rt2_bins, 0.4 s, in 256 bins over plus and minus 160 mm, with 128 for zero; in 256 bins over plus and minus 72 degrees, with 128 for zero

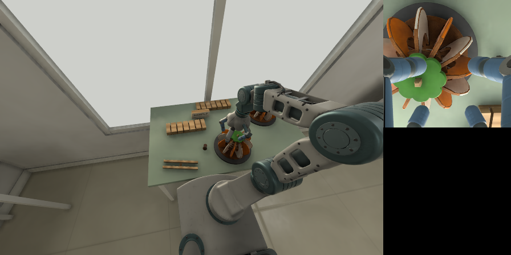R 353 -133 158, 1 1 -100, 73 68 2, 77, tips 0 -48 157, 48 0 157, 0 48 157, -48 0 158. Base. Camera 13 149 724, 59 -11 -80, -18 -98 0

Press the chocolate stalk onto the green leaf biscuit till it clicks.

0 134 175 116 128 129 128 166 128 132 128 124 128 128 128 124 128 132 128 128 128 128 128
